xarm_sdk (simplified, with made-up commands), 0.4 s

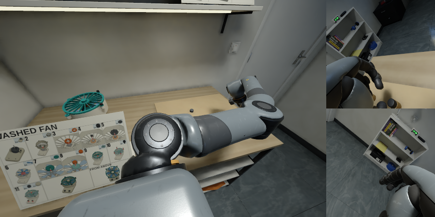R 435 -267 267, 0 0 -100, 100 1 0, 96, tips 17 -13 122, 29 106 123, 6 107 125, -18 107 121. L 647 414 67, 2 -3 -100, -71 70 -4, 11, tips 18 -27 108, 26 -65 109, 6 -44 75, -13 -40 67. Base. Head 76 40. Camera 70 83 547, 19 75 -64, 97 -24 0
right.set_servo_cartesian([435.3, -267.4, 267.3, -179.7, 0.1, 90.3])
right.set_gripper_position(850)
right.move_thumb(16.9, -12.7, 121.9)
right.move_index(29.1, 106.0, 123.5)
right.move_middle(5.6, 107.0, 124.6)
right.move_ring(-18.0, 106.8, 121.1)
left.set_servo_cartesian([647.3, 414.0, 66.8, -177.8, -0.4, -134.5])
left.set_gripper_position(96)
left.move_thumb(17.6, -27.2, 107.6)
left.move_index(25.6, -65.5, 109.3)
left.move_middle(5.6, -43.5, 74.6)
left.move_ring(-13.1, -40.2, 66.6)
base.move(0.0, 0.0, 0.0)
head.move(76.0, 39.6)

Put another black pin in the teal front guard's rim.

right.set_servo_cartesian([435.4, -267.3, 267.2, -179.7, 0.1, 90.3])
right.move_thumb(16.8, -12.7, 121.9)
right.move_index(29.1, 105.9, 123.5)
left.set_servo_cartesian([647.7, 412.6, 48.6, -177.8, -0.3, -134.4])
left.move_thumb(16.8, -27.3, 108.2)
left.move_index(25.4, -65.1, 109.2)
left.move_middle(5.6, -43.5, 74.3)
left.move_ring(-13.2, -40.1, 66.2)
